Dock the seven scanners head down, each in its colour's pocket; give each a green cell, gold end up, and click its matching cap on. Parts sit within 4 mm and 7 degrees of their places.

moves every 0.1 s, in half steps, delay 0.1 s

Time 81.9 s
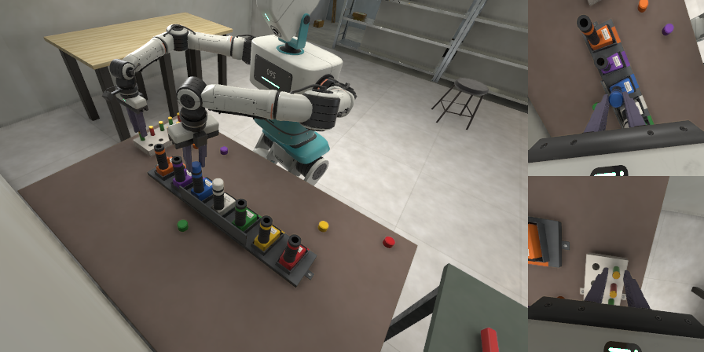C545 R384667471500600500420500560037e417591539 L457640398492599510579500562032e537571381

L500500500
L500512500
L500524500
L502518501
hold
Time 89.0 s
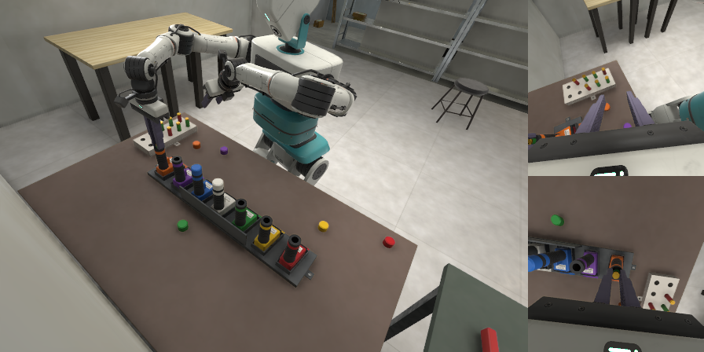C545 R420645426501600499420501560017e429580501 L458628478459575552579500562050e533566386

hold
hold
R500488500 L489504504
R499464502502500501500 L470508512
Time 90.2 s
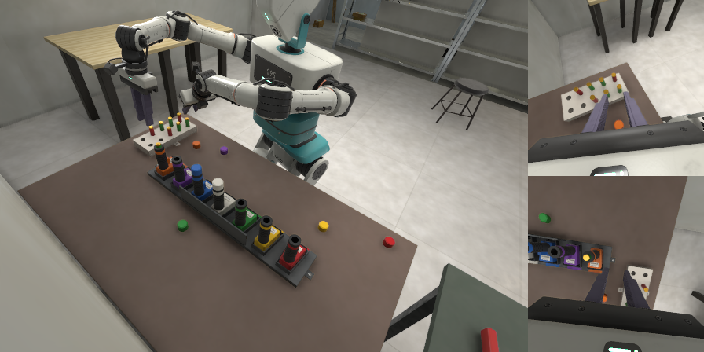C545 R404632445495600493420500560036e422575523 L432646488460575552579500561036e511580400

R436482582493500505500e492498581 L439554521501500503500
R435490584495500506500e497500579 L454540517
R433500583495500506500 L471522510
R432508585493500505500 L488508503
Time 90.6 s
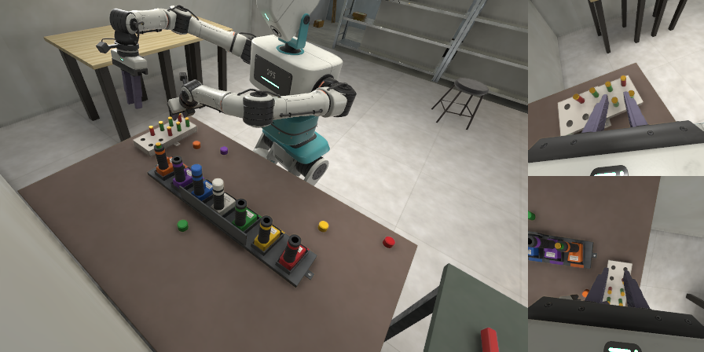C545 R388628465490599487420500560036e420576545 L418658493460575553579500561036e502593411

R442512574494500504500
R456510554496500503500
R474506530498500504500
R490502511
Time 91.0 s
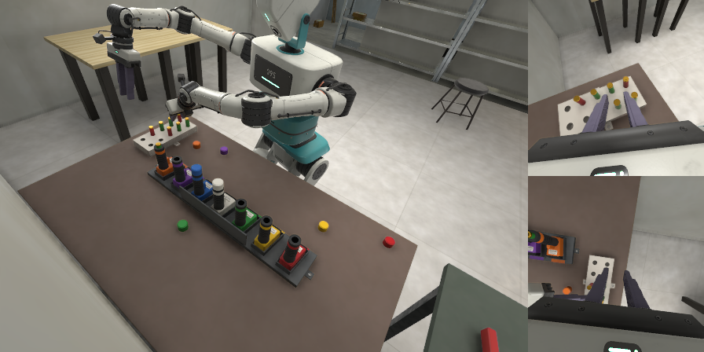C545 R377630479488598483420501560036e420579555 L417658494459574553579500561036e502593411

hold
R500500500
hold
L500510500
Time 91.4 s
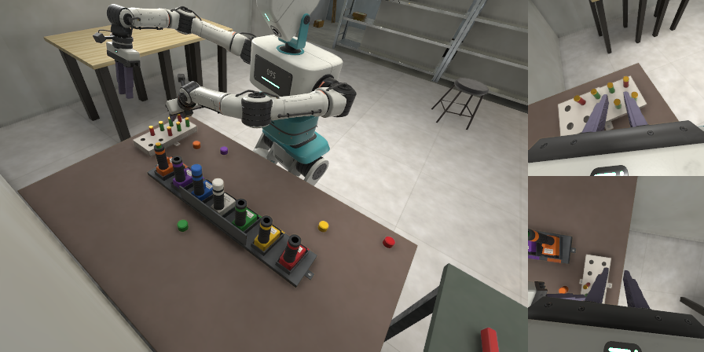C545 R376630480487598483420500560036e421580556 L417658493459574553579500561036e502593411

L499526502501498498500
L499534502
L500530500
L500518500
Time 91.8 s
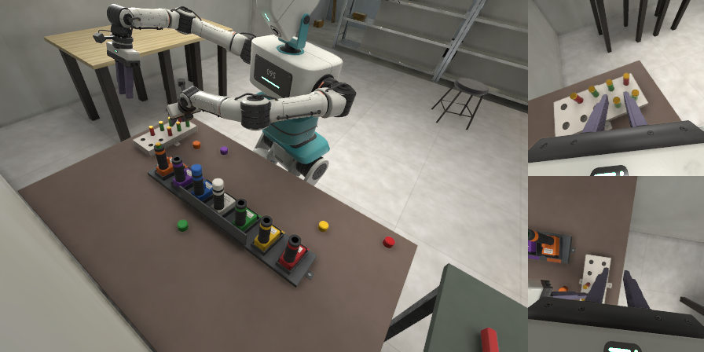C545 R376630480487598483420500560036e421580556 L417664494459575553578499562036e501596412

L500508500
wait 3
L500498500500500500464
hold
hold
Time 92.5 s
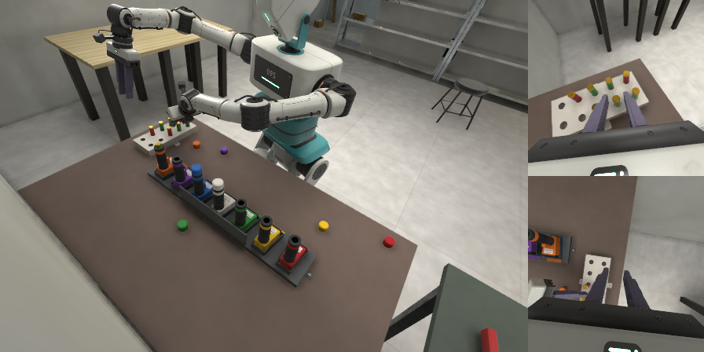C545 R376630480487598483420500560036e421580556 L417665494459575553578499562036e501597412

hold
hold
hold
R507504504497500501500 L500482500
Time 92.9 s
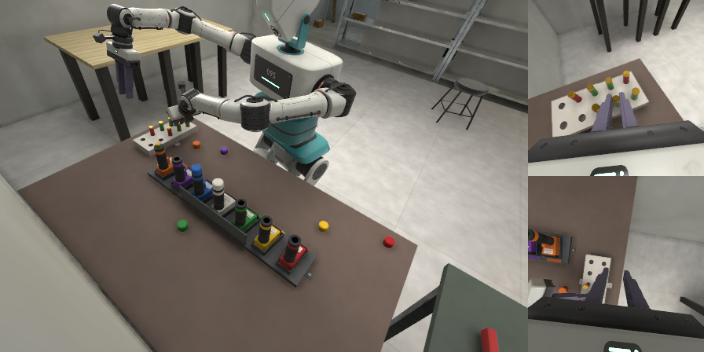C545 R376630480487598483420500560036e421580556 L417665494459575553578499562016e501597412

R522514511490500506500 L500448500499500502500
R536530518483500512500 L510438489
R547548523477500515500 L526458468e521462466
R551562523475502519500 L541472444500498500500
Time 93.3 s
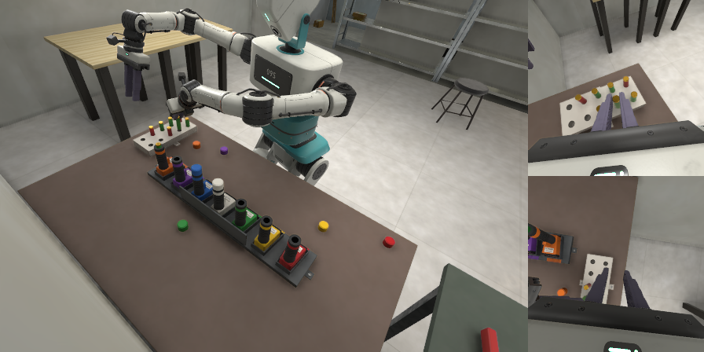C545 R382636484479593472420500560036e424586572 L419655490458574552578501562016e504589408

R552568521472500520500 L554472426500496500500
R552570521472500520500 L563468417501496498500
R554572522473500518500 L565468416501496498500
R547562518477498515500 L565468416
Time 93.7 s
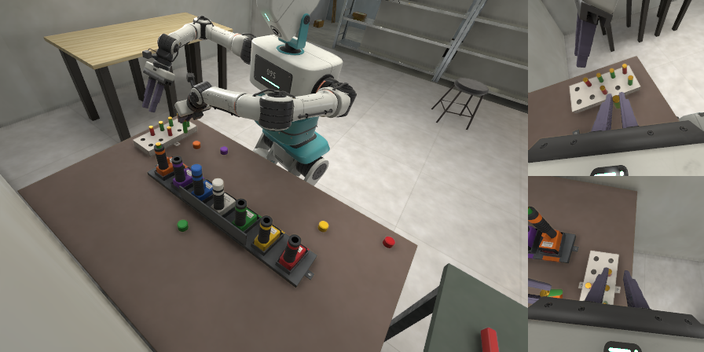C545 R394652489464581454421500561036e437596592 L432648473456574551576500565016e518582392

R536544513483498512500 L564468413498498499500
R521526508490500506500 L564468413499496497500
R508510502496500503500 L564468413501496498500e593488450
R502502501 L564468413500496500500e597494456
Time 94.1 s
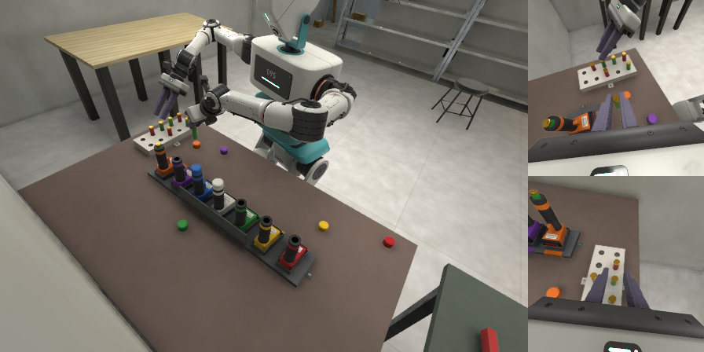C545 R399658491460575447420500561036e444598599 L447641454455574549574500567016e538579378

L564470413e599504461
L566470414499498497500
L564468413501496498500
L563468415500496500500
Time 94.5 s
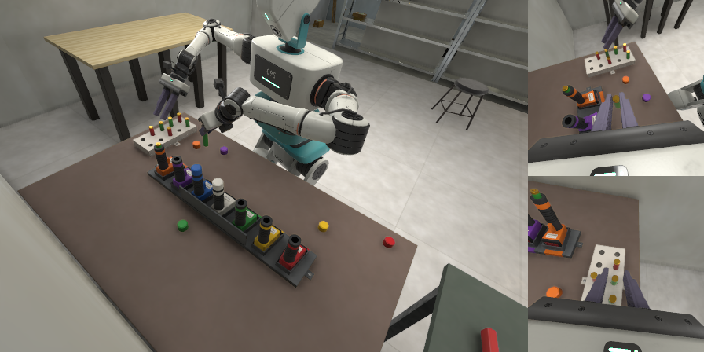C545 R399658491460575447420500560036e444598599 L461634436453574548572500570016e560581371

L564468413498496499500
L564468413499496497500
L564466413
L565468412501498498500e578510509
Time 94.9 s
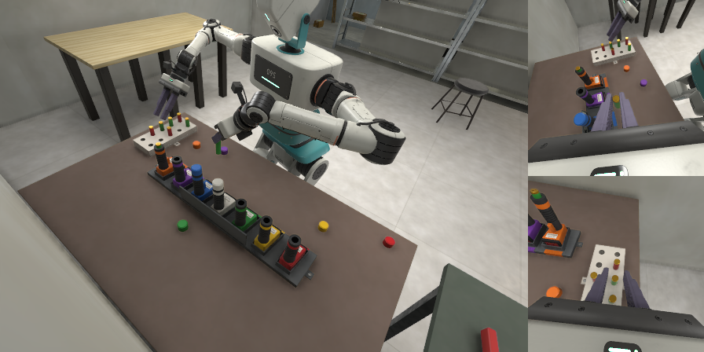C545 R399658491460575447420500560036e444598599 L475627417452574546570500572016e581584371

L565472412500496500500e573508514
L565478412500496500500
L566484410500496500500
L567490408499496497500
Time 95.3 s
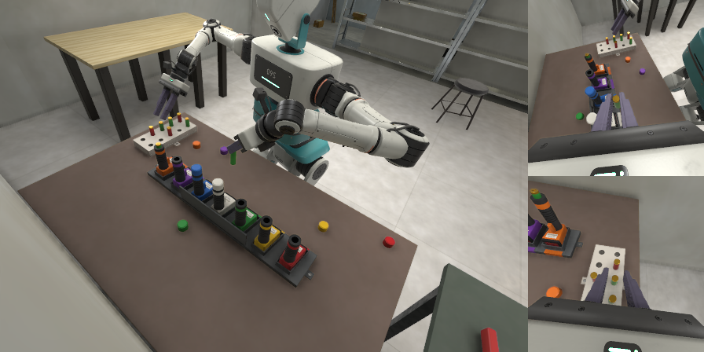C545 R399658491460575447420500560036e444598599 L489621398450574545567501574016e596588374

L567496408499496497500
L567500408500496500500
L567502408500496500500
L567500408499496497500
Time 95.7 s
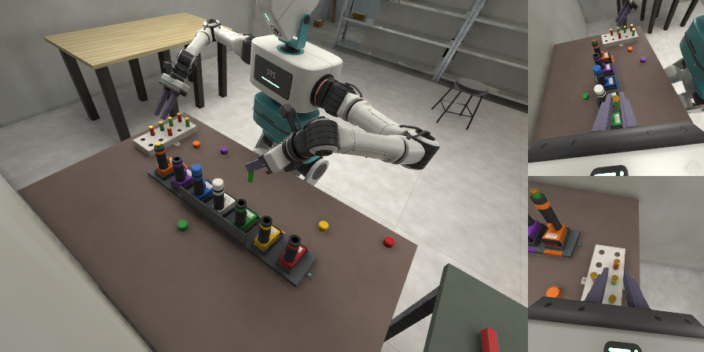C545 R399658491460575447420500560036e444598599 L502621381449574544565501576016e604591376

L566500410499496497500
L568504411500496500500
L569508409500496500500
L566516410498496499500
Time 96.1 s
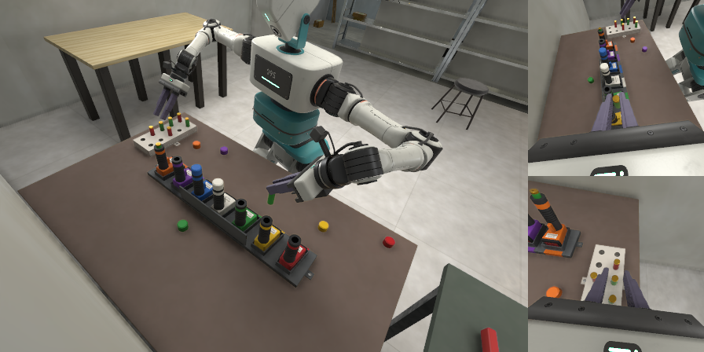C545 R399658491460575447420500560036e444598599 L519621358447574542563500578016e608593379

L563524413499496497500
L556526425499496497500e488494497
L541522442e488490497
L524512465498498499500
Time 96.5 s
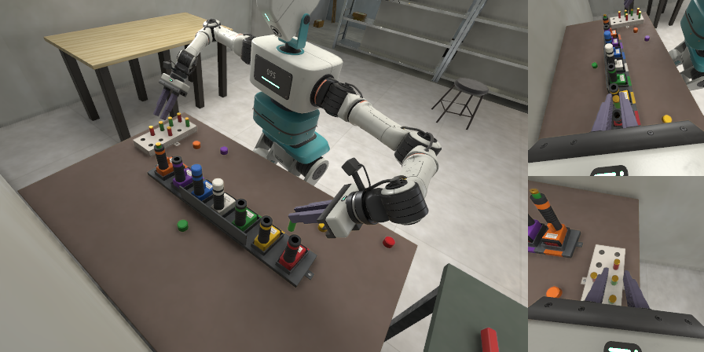C545 R399658491460575447420500560036e444598599 L531626344447574541561500580016e607593378

L510506485
hold
hold
hold
R500520500 L498510499
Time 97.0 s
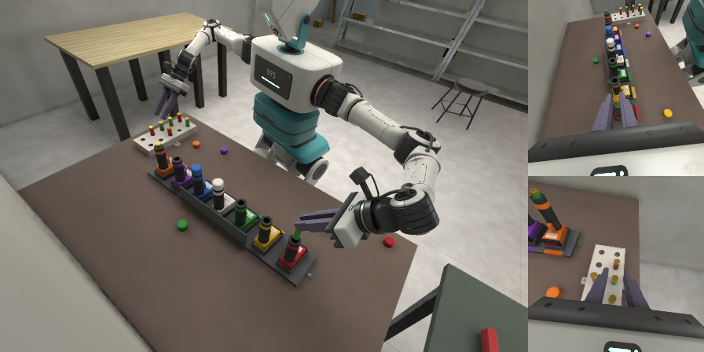C545 R399658491460575447420500560036e444598599 L533627341447575540560500580016e606592377

R500538500 L498518499501500498500
R500536500 L498522499
R500524500498498499500 L498522499
R500512500 L500514500
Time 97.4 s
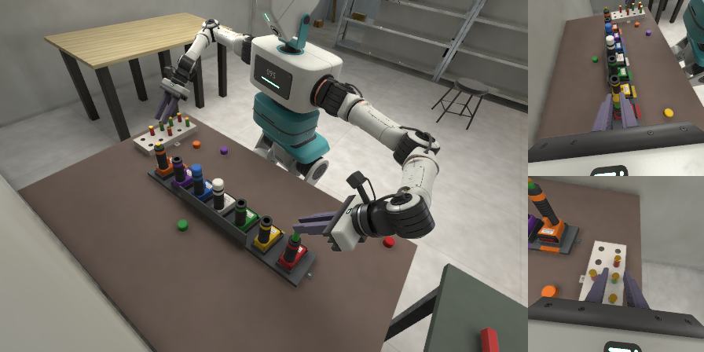C545 R399664491460575447420500560036e443599598 L532630340447575540560499580016e605592377

hold
R500502500 L500500500
hold
L500504500
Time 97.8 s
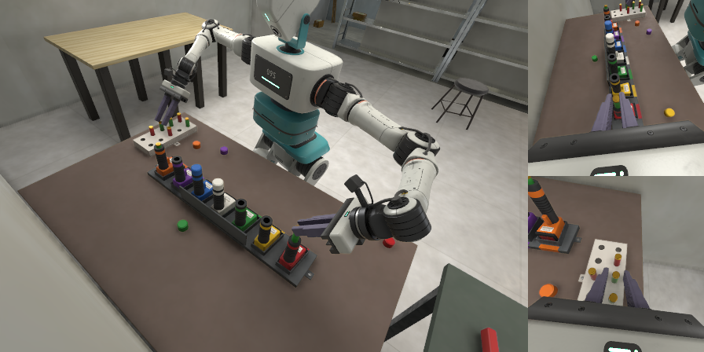C545 R399666491461574446420501560036e443599598 L532632340447575540560499580016e606593377

L500530500
L500554500
L500552500
L500534500
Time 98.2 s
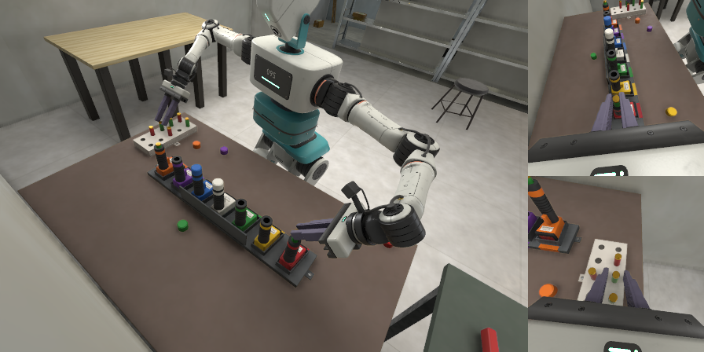C545 R399666491461575446420501560036e443599598 L532638340447575540560499580016e606594377

L500516500
hold
hold
R500500500500500500465 L501502498500500500534
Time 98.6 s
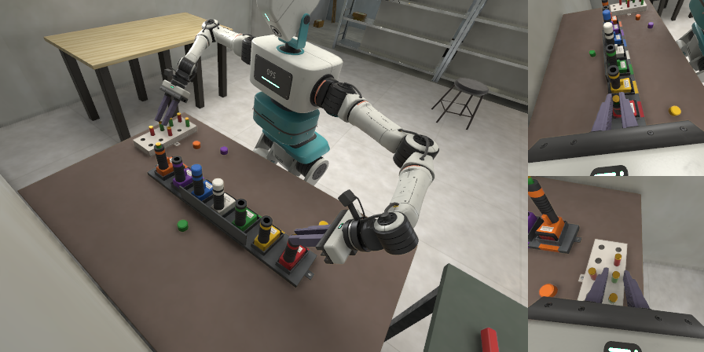C545 R399666491460574446420501560036e443599598 L532643341447575540560500580016e607595378

hold
hold
L500502500
hold
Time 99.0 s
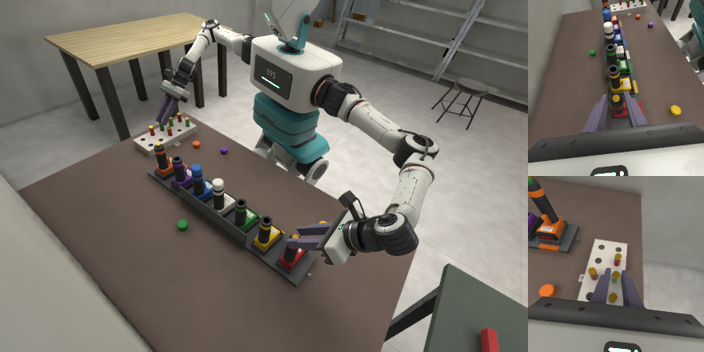C545 R399666491461574446420501560017e443599598 L532643340447575540560500580050e606595378

hold
R500480500 L500486500
R498448499501500503500 L500462500
R510422489501496503500 L510458503498498499500
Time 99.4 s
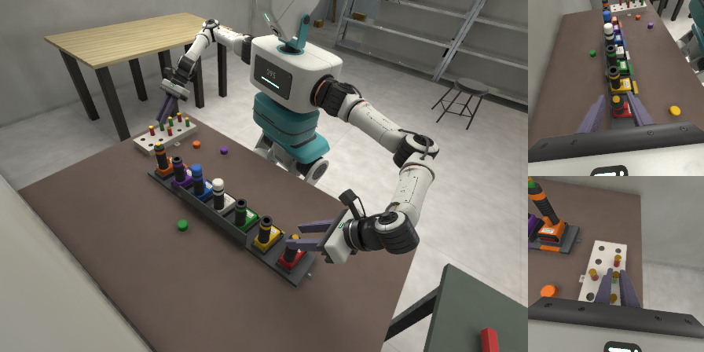C545 R399660491460574446420500560016e444598599 L532639340447575540560500580050e606594378

R528410474500486500500 L528480507495498496500
R541404462500478500500 L548500512493496492500
R545402457500476500500 L565510518492494489500
R545404457500476500500 L574516521491494487500
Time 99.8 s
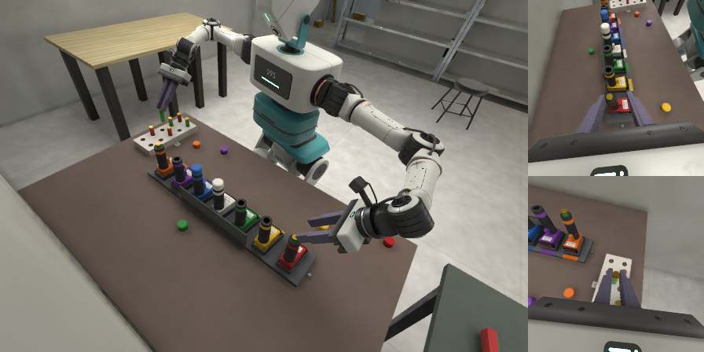C545 R405643485466574442414500550016e443597598 L540637342449579536558501581050e612595380

R545404457500476500500 L577520520492494485500
R548410452500476500500e469466463 L575526519492494485500
R556422445498476499500 L574532518492494485500
R567444435498476499500 L574536518492494485500e540520542
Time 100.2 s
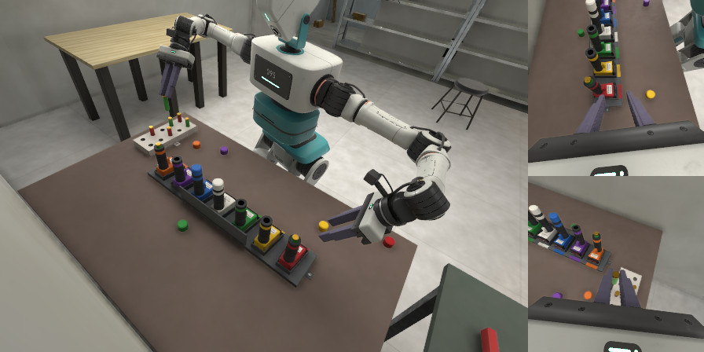C545 R417620473479575437405500532016e434590588 L558643347458587526553500585050e626600392

R578472427500474500500 L573534520492496485500e537522543
R581490421500476500500 L573534520492496485500e534520543
R583498420498476499500 L574534518492494485500e535516548
R583500420498476499500 L574534518492494485500e532516549
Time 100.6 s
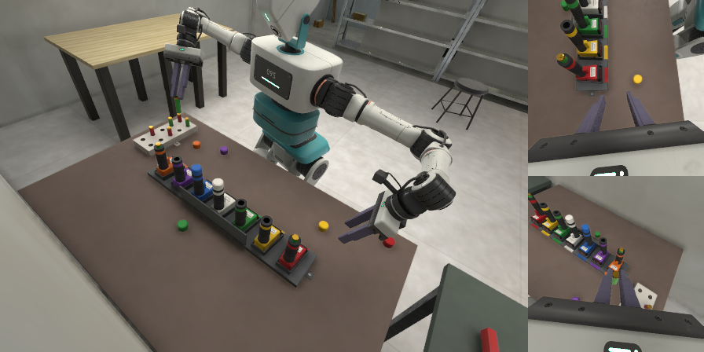C545 R435617456491575434401500514016e426581573 L575651351467593519549500587050e634604402

R583500420498476499500 L573534520492494485500
R581500420498476499500 L571534519493494483500
R580500419498476499500 L574534518493494483500
R573498413498478499500 L574532518492494485500
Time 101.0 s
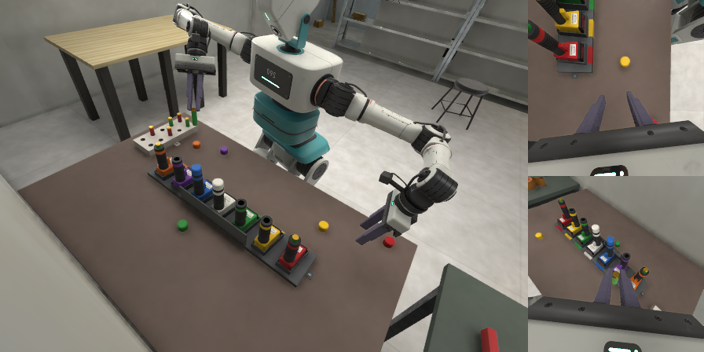C545 R451617441502575434400500498016e421577557 L588657355476596512546500589050e639606411

R569498409498478499500e498482394 L573532520492494485500e521508553
R562500405500476500500e507486394 L573534520494494484500e516508550
R556500403498476499500e511496394 L573534520494494484500e517504548
R554500402497476501500 L575532519493494483500e514500549
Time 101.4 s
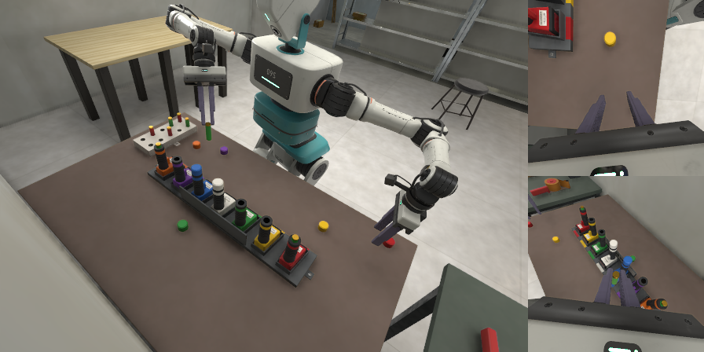C545 R467617418515575436402501478016e422573527 L607666360489599505541500591050e645607425

R552498403497478501500 L575532519493494483500e512498548
R552500403498478499500 L565528518495494487500e509502542
R553502401498476499500 L547520514496496489500
R552510403497476501500 L528512507
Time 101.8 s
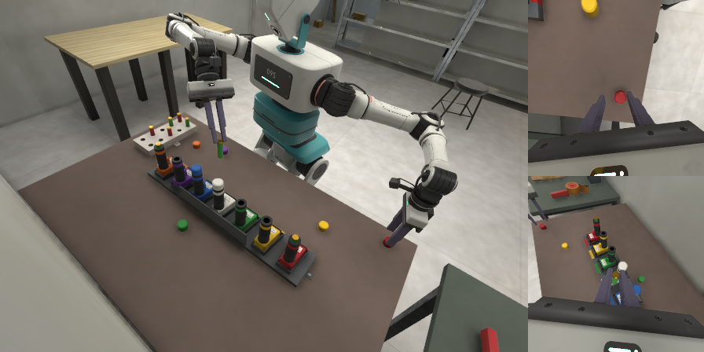C545 R478617399525575439407501463016e426574510 L620671363498600501538500593050e646608433

R549518404497478501500 L512506503499500497500
R547530407498478499500
R545540408498478499500
R537540420497480501500
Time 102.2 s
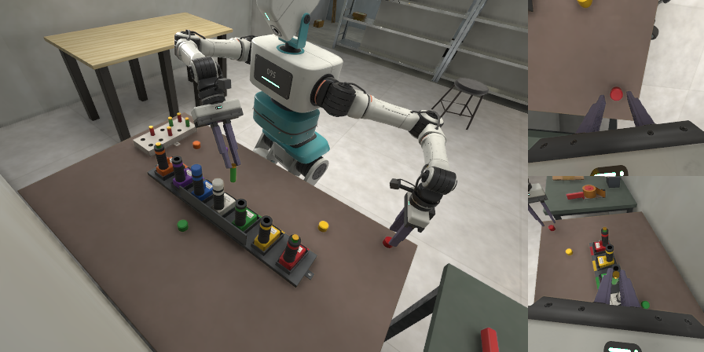C545 R490622379536575444416501447016e438581489 L622672364500600500537500593050e647607435

R526532442497486501500
R514520467497492501500
R502508487
hold
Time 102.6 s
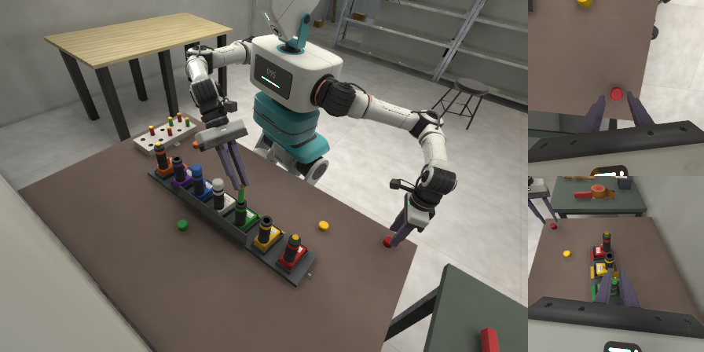C545 R495628368542574447421500439016e451588476 L622672364500600500537500593050e647607435

hold
hold
R500500500
L500504500
R504506502 L502524501
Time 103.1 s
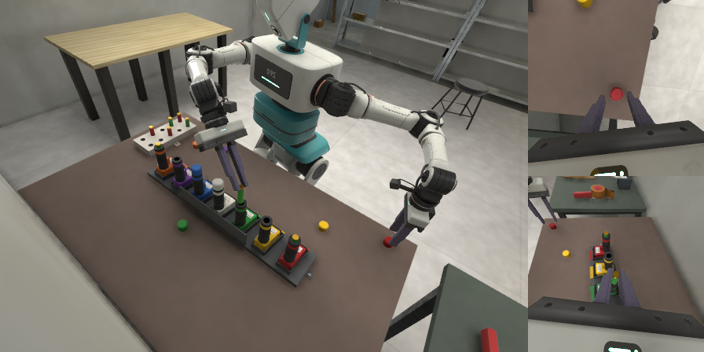C545 R495628368541574447421500439016e451588476 L622672364500600500537500593050e647607435

R505512503501500498500 L504542500501500498500
R504518502 L503542499
R499520502 L500530500e498512499
R499514502 L500514500
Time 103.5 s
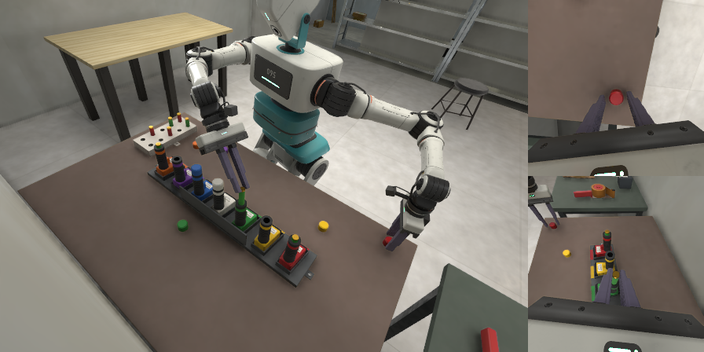C545 R496632368542574447421501439016e450590476 L622681364501600500538500593050e647609435

L502504501
hold
hold
R500528500
